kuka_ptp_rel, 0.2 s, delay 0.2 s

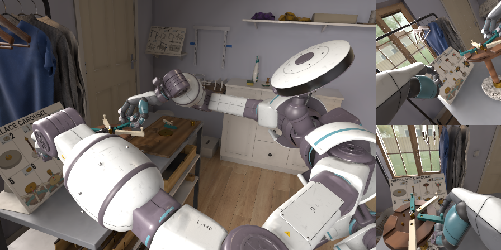R joints 117 46 -61 122 48 -97 113, 766 -111 1062, 37 42 -83, 78 -63 3, 14, tips 24 34 133, 26 83 135, 9 54 92. L joints 124 50 -70 85 98 -53 -13, 912 201 1064, 24 -23 -94, -66 67 -33, 0, tips 45 -96 117, 40 -136 150, 7 -49 81. Torso joints 288. Base. Camera 538 864 1469, 0 -93 -37, -100 -1 4

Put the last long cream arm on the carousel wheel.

R: PTP_REL {A1 0.66, A2 1.60, A3 1.88, A4 0.38, A5 2.96, A6 0.02, A7 -2.60}
R: GRIP(15.1)
L: PTP_REL {A1 0.08, A2 -0.05, A3 -0.05, A4 0.08, A5 -0.13, A6 -0.01, A7 0.17}
